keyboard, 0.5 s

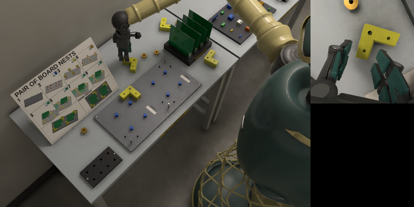R -151 1260 1029, 0 100 0, -13 0 -99, 50. Base. Camera 1317, 0 86 50, 100 0 0

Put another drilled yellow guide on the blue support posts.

> f41 s3 q1 x29
